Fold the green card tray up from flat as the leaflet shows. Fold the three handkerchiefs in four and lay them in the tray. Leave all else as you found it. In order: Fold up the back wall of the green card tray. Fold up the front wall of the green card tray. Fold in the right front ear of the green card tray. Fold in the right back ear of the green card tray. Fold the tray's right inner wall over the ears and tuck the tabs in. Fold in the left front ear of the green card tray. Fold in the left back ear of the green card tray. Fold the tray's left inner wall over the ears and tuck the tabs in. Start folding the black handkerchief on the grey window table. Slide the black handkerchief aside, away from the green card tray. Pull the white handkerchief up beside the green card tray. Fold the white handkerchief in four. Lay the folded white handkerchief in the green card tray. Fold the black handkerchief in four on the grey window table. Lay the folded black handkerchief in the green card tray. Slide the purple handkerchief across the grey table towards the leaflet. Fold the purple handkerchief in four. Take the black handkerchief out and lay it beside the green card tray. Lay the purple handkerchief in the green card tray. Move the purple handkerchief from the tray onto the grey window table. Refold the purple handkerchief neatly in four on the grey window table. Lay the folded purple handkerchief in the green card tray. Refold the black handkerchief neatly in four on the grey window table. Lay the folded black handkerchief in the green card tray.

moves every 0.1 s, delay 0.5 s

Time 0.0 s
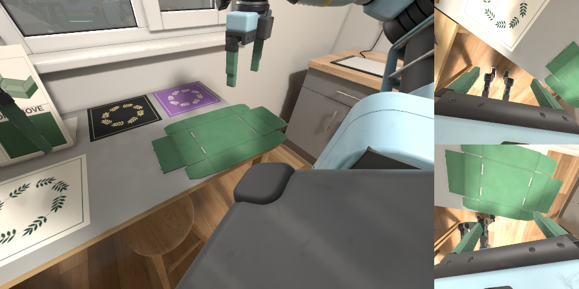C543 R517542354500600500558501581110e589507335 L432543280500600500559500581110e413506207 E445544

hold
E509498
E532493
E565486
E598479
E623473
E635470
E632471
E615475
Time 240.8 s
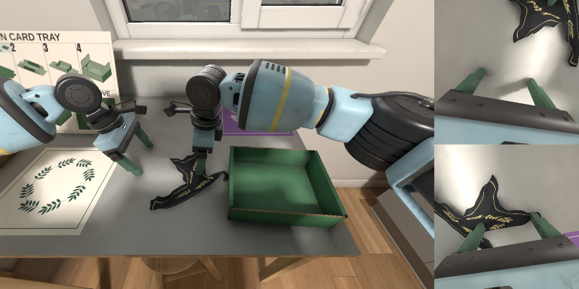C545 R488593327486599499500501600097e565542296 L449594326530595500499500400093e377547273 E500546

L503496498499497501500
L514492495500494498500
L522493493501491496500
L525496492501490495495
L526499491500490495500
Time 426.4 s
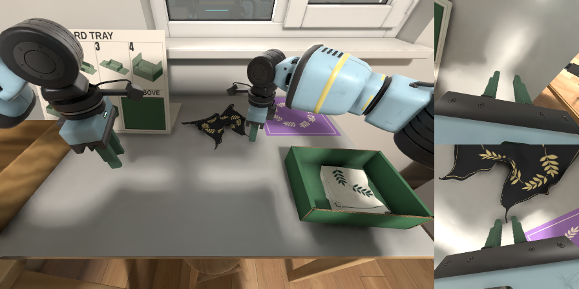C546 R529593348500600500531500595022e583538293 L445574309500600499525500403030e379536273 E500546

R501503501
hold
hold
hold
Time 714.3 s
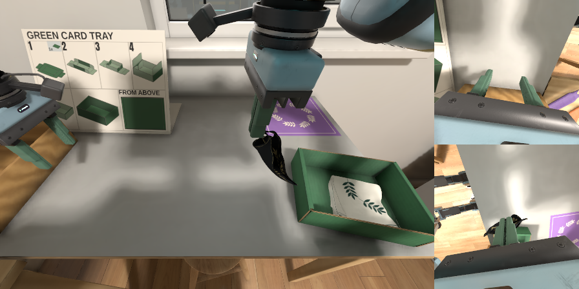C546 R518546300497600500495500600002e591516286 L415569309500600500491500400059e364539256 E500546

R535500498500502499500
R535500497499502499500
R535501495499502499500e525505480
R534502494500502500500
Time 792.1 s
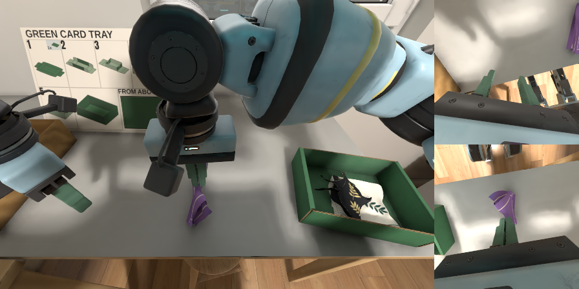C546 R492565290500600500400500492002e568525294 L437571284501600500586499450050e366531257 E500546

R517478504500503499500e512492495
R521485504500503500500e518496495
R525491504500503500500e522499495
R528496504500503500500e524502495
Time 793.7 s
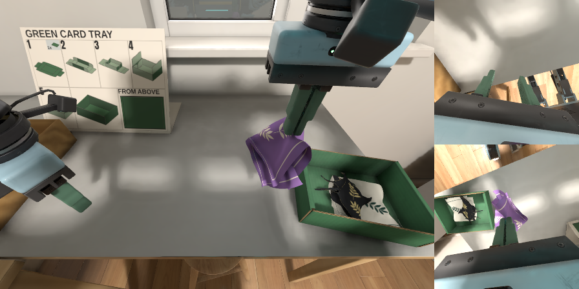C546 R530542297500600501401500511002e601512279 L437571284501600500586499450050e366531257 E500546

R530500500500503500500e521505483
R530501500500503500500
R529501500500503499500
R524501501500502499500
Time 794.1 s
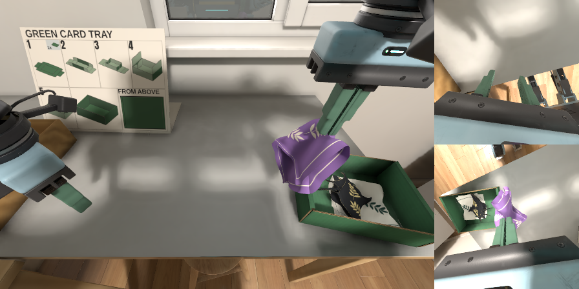C546 R543542297500600500401500515002e611515274 L437571284501600500586499450050e366531257 E500546

R516500501500502500500
R508500500
hold
R500500500
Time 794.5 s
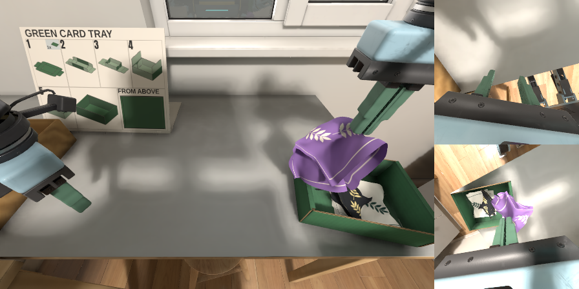C546 R556542297500600500402500520002e620517267 L437570284501600500586499450050e366531257 E500546

hold
hold
hold
R495497502501499500500
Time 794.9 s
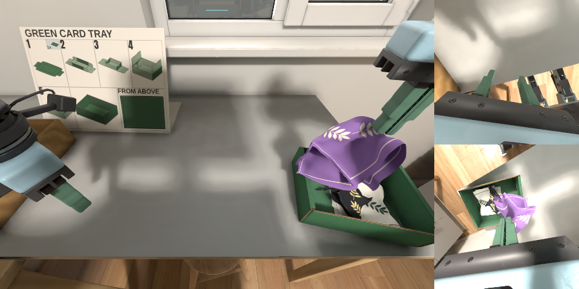C546 R563542297500600500402500522002e624520263 L437570284501600500586499450050e366531257 E500546

R489495503503497499500
R483492505505495499500
R479491507506495499500
R477493508507495499500e487489509
R478496508508495499500
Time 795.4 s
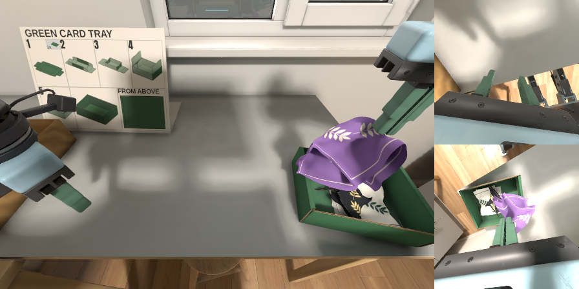C546 R563542297500600500402500522002e624520263 L437570284501600500586499450050e366531257 E500546

R479498509509496500500
R479499509509496500500
R478500509509496500500
R478500509509496500500
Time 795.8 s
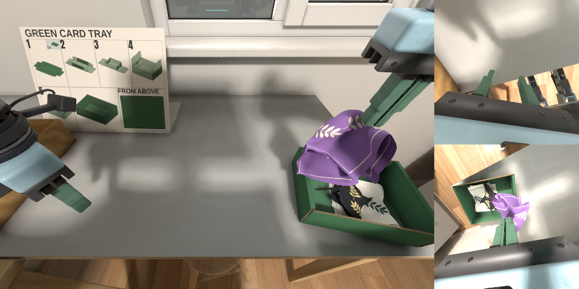C546 R557539299501600507401500516002e620517267 L437570284501600500586499450050e366531257 E500546

R479500508509496500500
R479500508509496499500
R479500509509496499500e487493506
R478500509509496500500
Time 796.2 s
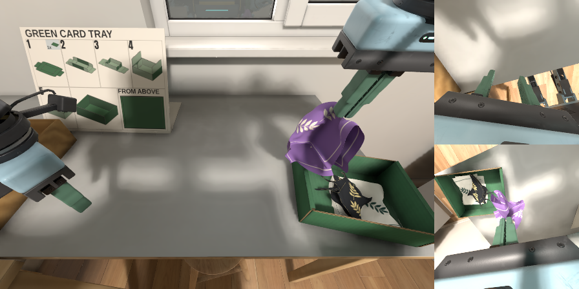C546 R547538303501598519400499510002e614514271 L437571284501600500586499450050e366531257 E500546

R478499508510496500500
R479500508509497500500
R480502508509497500500
R480504507509497501500
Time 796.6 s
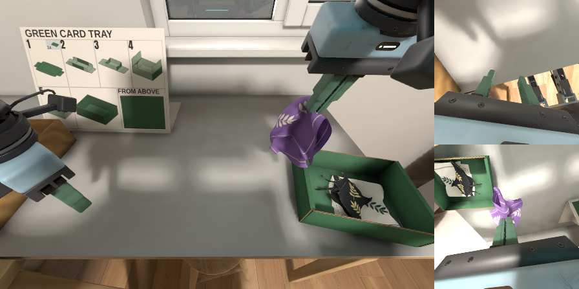C546 R539538306501595531400499504002e609512275 L437571284501600500586499450050e366531257 E500546

R480505506510497501500
R481505506510497501500
R481505507509497501500
R481505507509497501500
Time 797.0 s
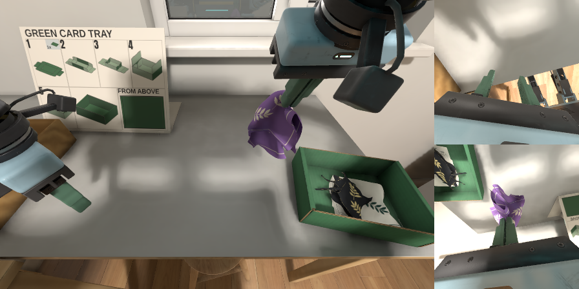C546 R530538310499590544400500498002e603510278 L437570284501600500586499450050e366531257 E500546

R481505506510497501500
R481505506510497501500e486499505
R481505506509498501500e486498505
R481505506509498501500
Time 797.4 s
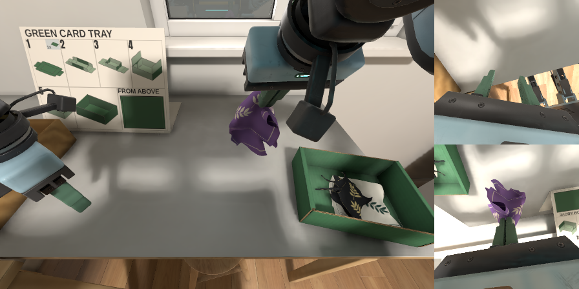C546 R520540314496582558400500494002e598510281 L437570284501600500586499450050e366531257 E500546

R484505504508498501500
R489503503505498501500
hold
R499500501501499500500
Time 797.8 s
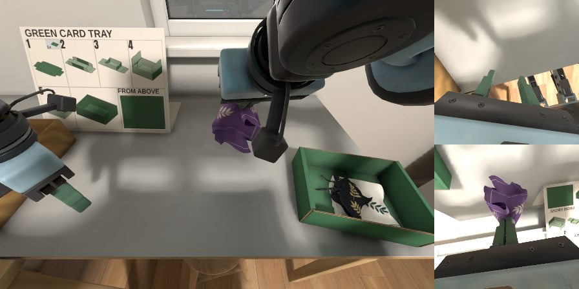C546 R512542317493573568401500490002e592511283 L437570284501600500586499450050e366531257 E500546

hold
hold
hold
hold
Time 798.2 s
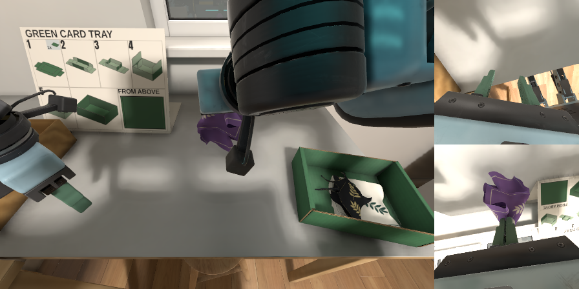C546 R505544319490565576401500487002e587511286 L437571284501600500586499450050e366531257 E500546

hold
hold
hold
hold
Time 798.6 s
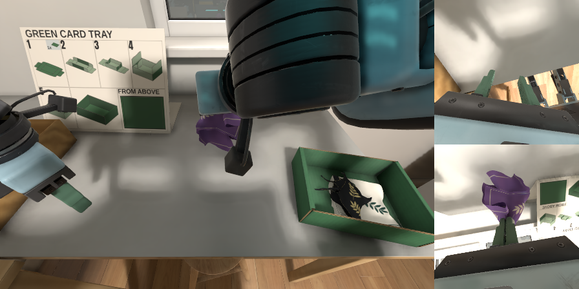C546 R505545319489564576401500486002e587511286 L437571284501600500586499450050e366531257 E500546

hold
hold
hold
hold
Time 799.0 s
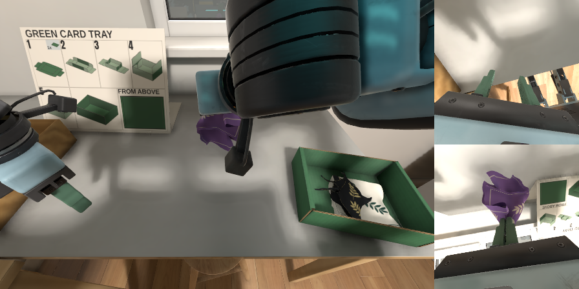C546 R505545319489564576401500486002e587512286 L437571284501600500586499450050e366531257 E500546

hold
hold
R499502499498501500500
R497504497496501499500
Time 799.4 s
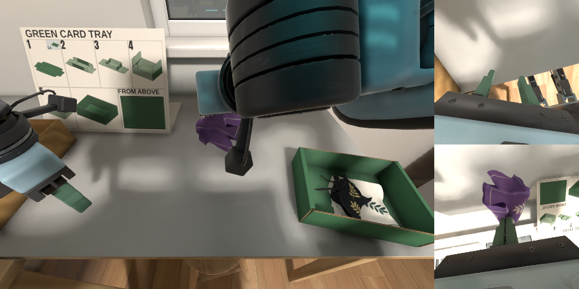C546 R505545319489564576401500486002e587511286 L437571284501600500586499450050e366531257 E500546

R496506496493501499500
R495508495491501499500
R495509495490501499500
R495509495490501499500
R495509494491501499500
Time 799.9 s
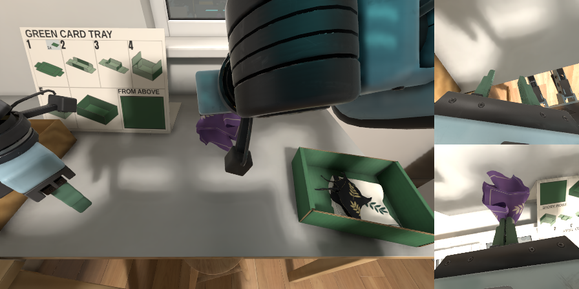C546 R505545319490565575401500487002e587512286 L437571284501600500586499450050e366531257 E500546

R496509494491502499500
R496510493490502499500
R496511492490501499500
R497511491491501499500
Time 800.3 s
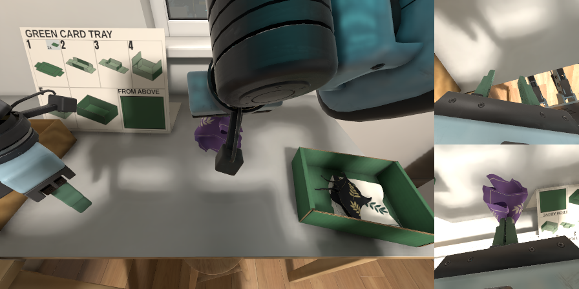C546 R503547317492572568401500488002e584512287 L437571284501600500586499450050e366531257 E500546

R498511491491502499500
R498510491490502499500
R497511491490502499500
R497511490491501499500
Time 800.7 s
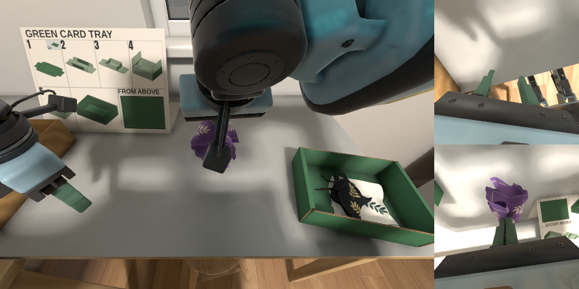C546 R500552314494583556400500491002e580514289 L437571284501600500586499450050e366531257 E500546

R498511490491501499500e495504502
R499510490490502500500e496505502
R499511491490502500500e498506502
R500511491490501500500
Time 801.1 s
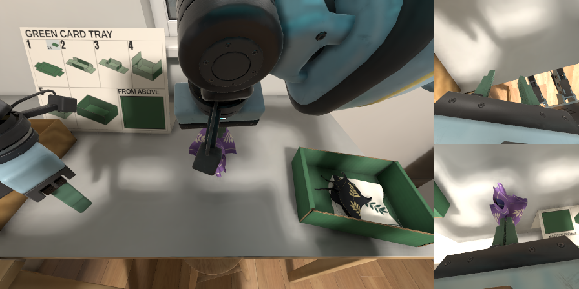C546 R500556311497589545400500493002e577516290 L437571284501600500586499450050e366531257 E500546

R500511491491501500500
R500510491491502500500
R500511491490502499500
R500511491490501499500
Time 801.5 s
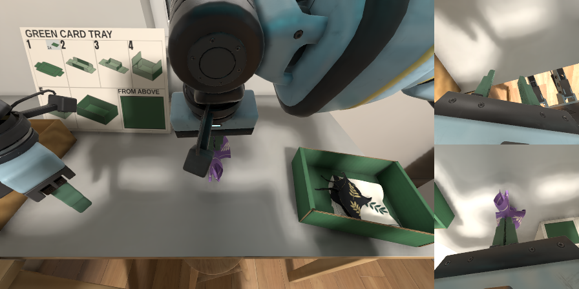C546 R498561306499595530400500496002e575519291 L437571284501600500586499450050e366531257 E500546

R500510491491501500500
R500508492493501500500
R500506494495501500500
R500503497497501500500
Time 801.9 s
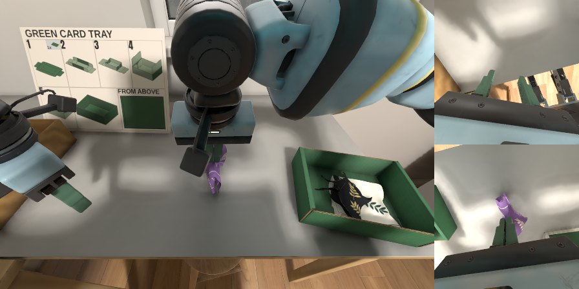C546 R498566302499599516400499498002e575522292 L437571284501600500586499450050e366531257 E500546

hold
hold
hold
hold
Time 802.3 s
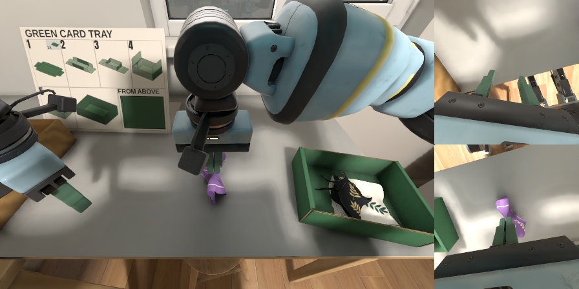C546 R498570299500600504400500500002e574526293 L437571284501600500586499450050e366531257 E500546

L503501506501504500500
L507503512501508499496
L512505518501512498500
L515505523502515497496
L516505525502517497500e511501516
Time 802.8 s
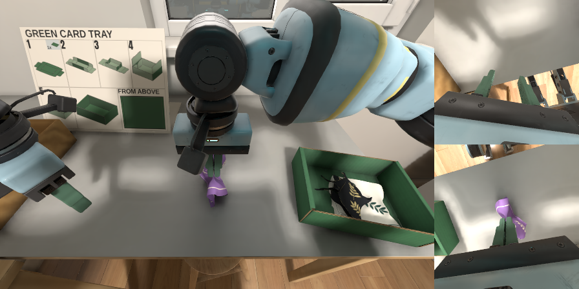C546 R498571298500600500400500501002e574527293 L437571284501600500586499450050e366531257 E500546

L516506525502517497497e511501515
L516506524502517497500e513503516
L516506524502517497500e512504515
L516506525503517496500
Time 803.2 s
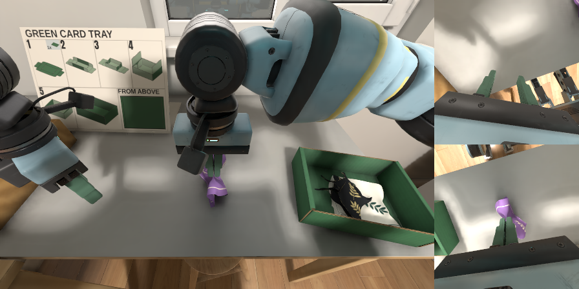C546 R498571298500600500400500501002e574527293 L441572290503600501579498438044e368532260 E500546

L516506525503517496495
L516506525502517497500
L516506524502517497500
L516506524503517497500
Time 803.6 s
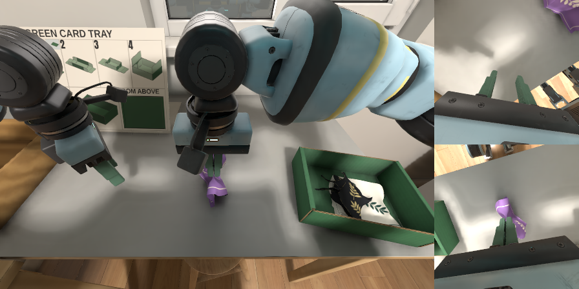C546 R498570298500600500400500501002e574527293 L447574299507600502562497422041e373533267 E500546

L516505524503517497495
L516505524502517497500
L515506523502516497500e517503513
L512505519502513497500e514501510
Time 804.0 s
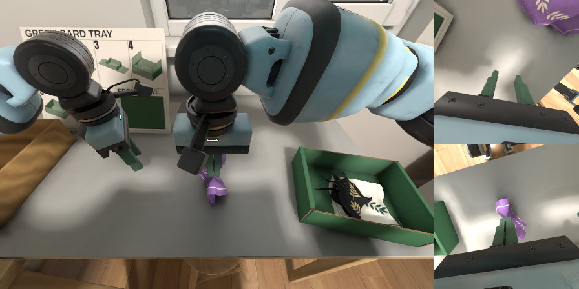C546 R498571298500600500400500501002e574527293 L455577311514599502537496407036e379535274 E500546

R500500500 L509502514502510498500
L505501507501505499500
hold
hold
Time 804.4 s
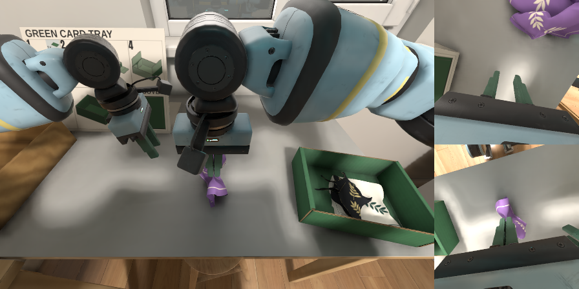C546 R498571298500600500400500501002e574527293 L462580322518598500512498401031e387538280 E500546

hold
hold
R500498501 L499499494
R500497502 L498498487
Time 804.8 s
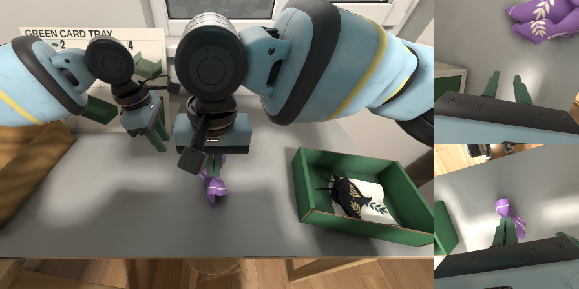C546 R498571298500600500400500501002e574527293 L466581327521598499500499400031e391539283 E500546

R500494503 L496497480
R500493504 L495497476
R500492505 L495497473
R500493505 L496497472
R500493505 L498497473
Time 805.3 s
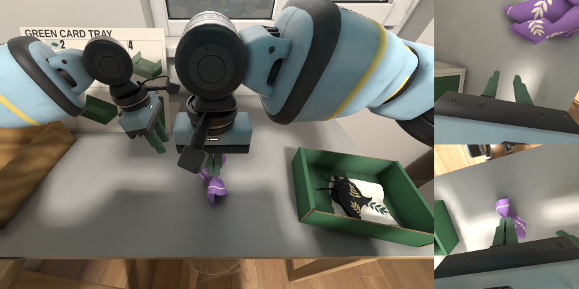C546 R498570298500600500400500501002e574527293 L466581326521598499500499400031e391539283 E500546

R500493505 L502498474e492495493
R500492505 L505499474
R500492505 L508499474
R500492504 L509500473
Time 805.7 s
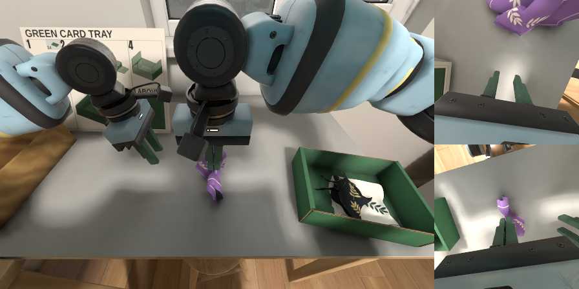C546 R498567300500600500400500501002e574526293 L463579314521598500500500400031e385539279 E500546

R500493504 L509500475
R500494504 L508500479
R500496503 L506500485
L503500492
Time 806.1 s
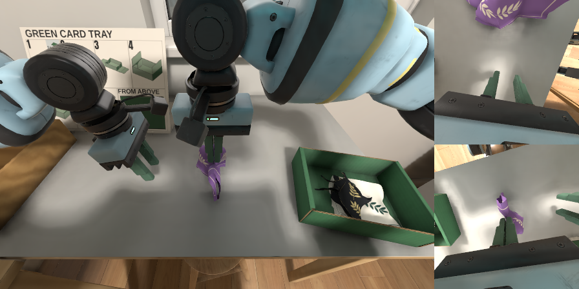C546 R498564302500600500400500501002e573525293 L464578303521598500500500400031e381537276 E500546

hold
hold
hold
R500504499
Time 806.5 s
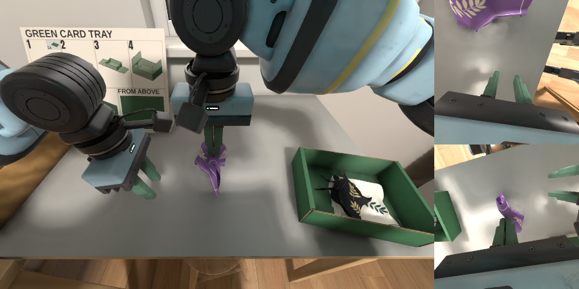C546 R498561304500600500400500501002e573523293 L467578293521598500500500400031e382537276 E500546

R500508497
R500513496e503502500
R500517494e503506500
R500518493e501510502
R500519493e502510502 Le501498500
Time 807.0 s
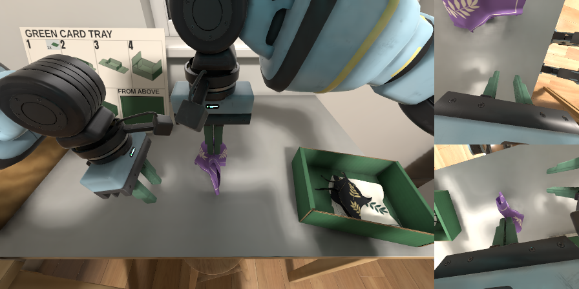C546 R498561304500600500400500500002e573523293 L468578291521598500500500400031e382537276 E500546

R500518494e503508501
R500518494
R500516495
R500510497
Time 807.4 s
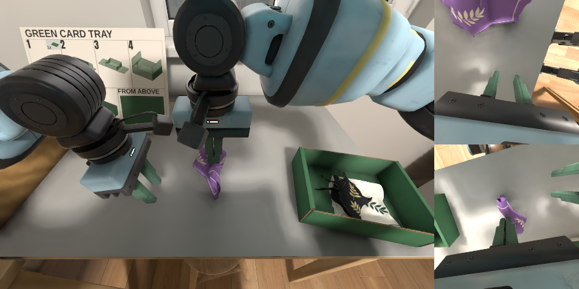C546 R498567302500600500400500501002e574524293 L468578291521598500500500400031e382537276 E500546

R500504498
hold
R500500500
hold
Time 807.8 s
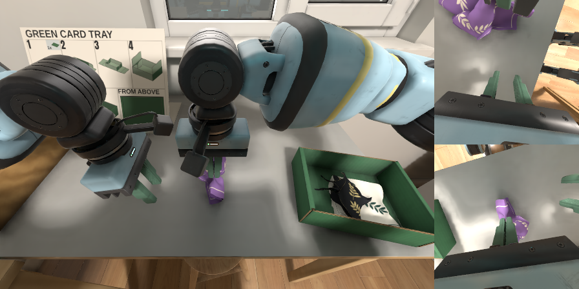C546 R498574299500600500400500501002e574529294 L468578291521598500500500400031e382537276 E500546

R500501501
R500502504
R500504507
R500505508
R500504507500500500514
R500503504
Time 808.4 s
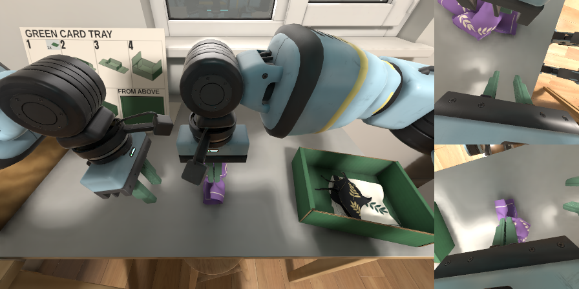C546 R498577298500600500400500501002e575531294 L468578291521598500500500400031e382537276 E500546

hold
hold
hold
hold
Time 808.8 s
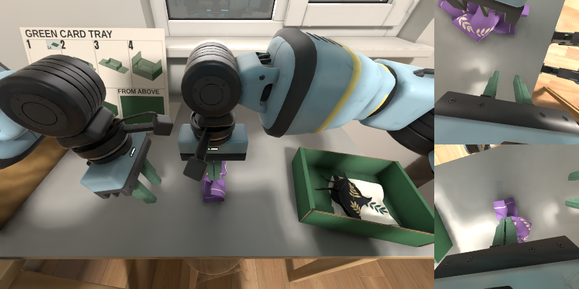C546 R498578301500600500400500501002e575532294 L468578291521598500500500400031e382537276 E500546

R500498500
R500493500500500500503
R500487500
R500480500
R500476500500500500497
R500483500
